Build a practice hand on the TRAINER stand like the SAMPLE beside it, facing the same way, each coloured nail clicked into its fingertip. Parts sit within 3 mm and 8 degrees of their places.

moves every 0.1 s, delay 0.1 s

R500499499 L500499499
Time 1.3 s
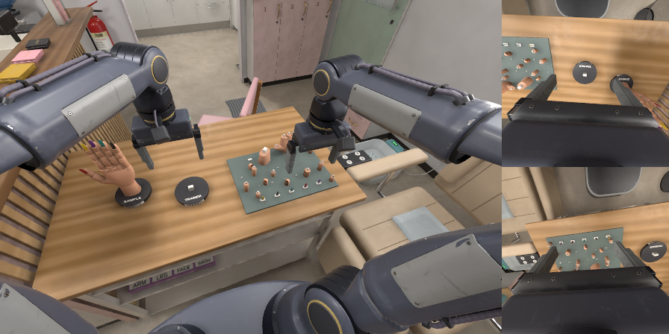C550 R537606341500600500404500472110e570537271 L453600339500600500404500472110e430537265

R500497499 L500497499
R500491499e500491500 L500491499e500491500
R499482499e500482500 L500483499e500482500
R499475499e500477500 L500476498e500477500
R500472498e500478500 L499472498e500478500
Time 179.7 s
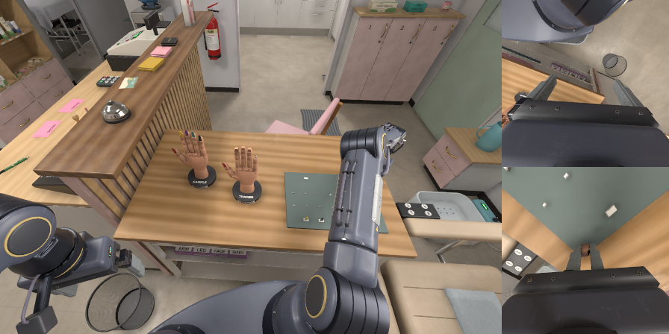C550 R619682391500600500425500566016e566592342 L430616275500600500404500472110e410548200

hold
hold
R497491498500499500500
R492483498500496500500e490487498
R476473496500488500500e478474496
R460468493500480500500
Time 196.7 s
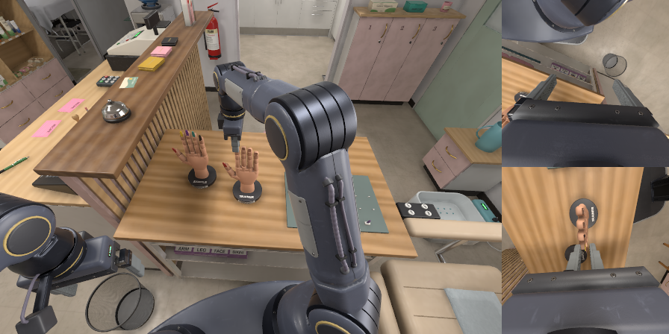C550 R487623374500600500494500400016e517545304 L430615276500600500404500472110e411548200

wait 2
R502491499
R505482498
R518476494
R534475489e522486484
R550486484e531484480
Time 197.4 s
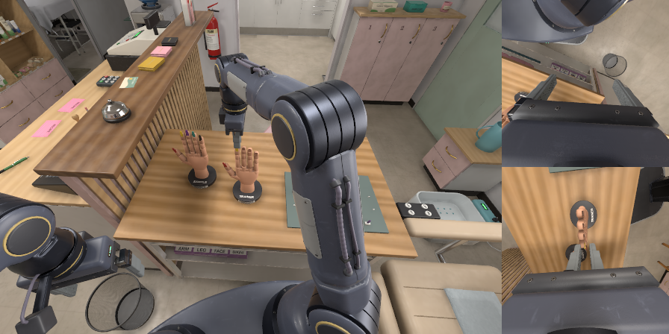C550 R490617373500600500494500400016e521543302 L430615275500600500404500472110e411548200

R560500481e538485479
R564511480e540488480
R563516480
R561521480
R562524480
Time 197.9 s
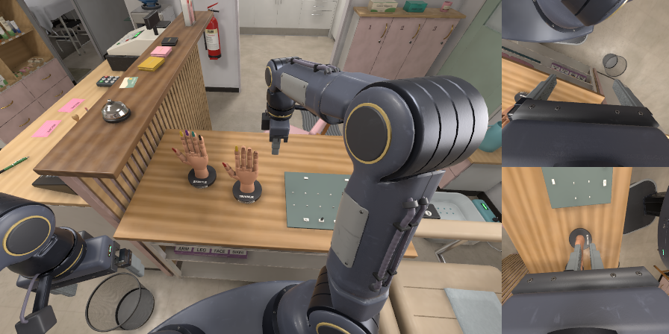C549 R520617364499600500494500400016e540535292 L430615276500600500404500472110e411548200

R561526481
R561527481
R558528482
R559530482
R557531482
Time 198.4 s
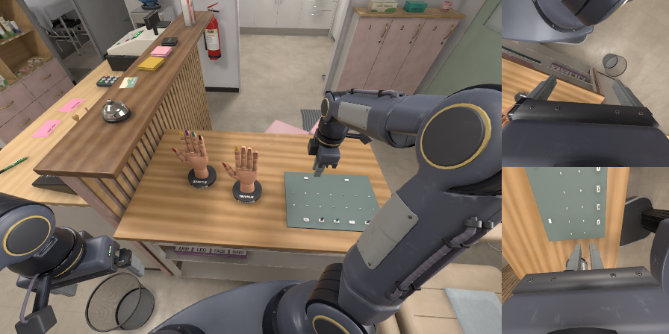C549 R553632354499600500494500400016e556535286 L430615276500600500404500472110e411548200

R556532482e503503511
R556533482
R556535483
R554536483
R552537484
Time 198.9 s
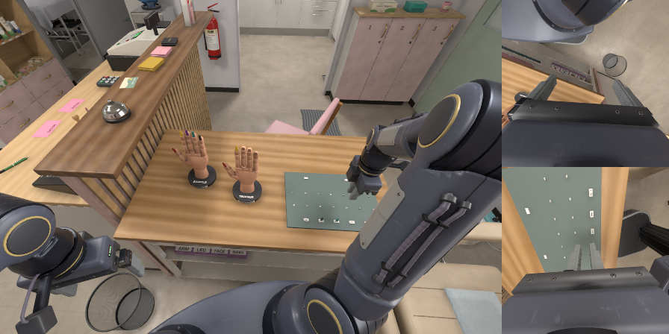C549 R583650345499600500494500400016e559538293 L430615276500600500404500472110e411548201

R545534486
R535530489
R521523492
R509515496
R502507498
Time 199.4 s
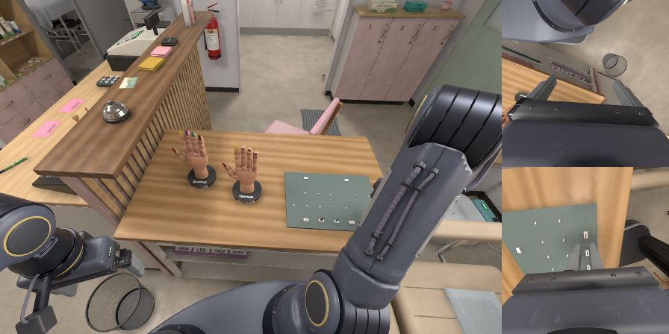C550 R603667339499600500494500400016e567547307 L430615276500600500404500472110e410548200

hold
hold
R500499500
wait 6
R499499499
hold
